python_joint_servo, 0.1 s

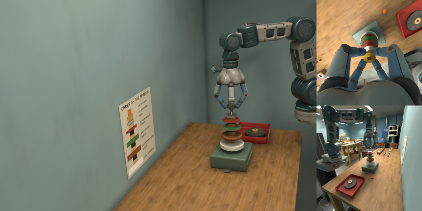R joints 8 -42 5 95 0 80 -161, 514 171 261, 0 0 -100, -97 -25 0, 29, tips 0 -24 156, 25 0 156, 0 24 157, -24 0 156. Torso joints 590. Base. Camera 217 1485 724, 41 -86 -32, -91 -41 -8
arm.servo_j([0.147, -0.741, 0.096, 1.657, 0.001, 1.388, -2.802])
arm.gripper.move(0.029)
arm.move_thumb(0.000, -0.024, 0.156)
arm.move_index(0.025, 0.000, 0.156)
arm.move_middle(0.000, 0.024, 0.157)
arm.move_ring(-0.024, 0.000, 0.156)
torso.move(0.590)
base.move(0.000, 0.000, 0.000)

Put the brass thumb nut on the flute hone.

arm.servo_j([0.150, -0.746, 0.099, 1.676, 0.001, 1.364, -2.799])
arm.gripper.move(0.015)
arm.move_thumb(0.000, -0.006, 0.147)
arm.move_index(-0.005, 0.000, 0.139)
arm.move_middle(0.000, -0.005, 0.139)
arm.move_ring(0.005, 0.000, 0.139)
